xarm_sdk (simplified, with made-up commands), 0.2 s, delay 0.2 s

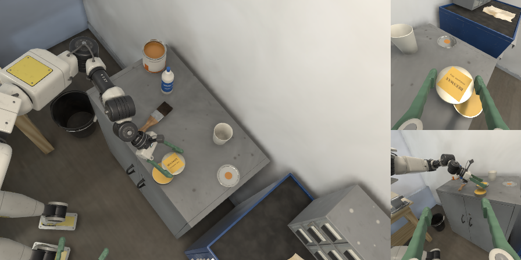R 410 -50 201, 12 96 -24, 99 -13 -4, 124. L 658 296 75, 76 -21 -62, -27 -96 -1, 94. Camera 630 -62 1309, 7 38 -92, 99 10 12
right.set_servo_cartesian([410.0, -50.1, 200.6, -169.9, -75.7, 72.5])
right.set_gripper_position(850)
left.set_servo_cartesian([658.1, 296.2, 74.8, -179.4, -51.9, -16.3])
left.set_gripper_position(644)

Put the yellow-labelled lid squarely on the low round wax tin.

right.set_servo_cartesian([409.7, -49.9, 200.6, -170.1, -75.6, 72.6])
left.set_servo_cartesian([602.0, 331.2, 74.4, -179.7, -51.7, -16.2])
left.set_gripper_position(545)
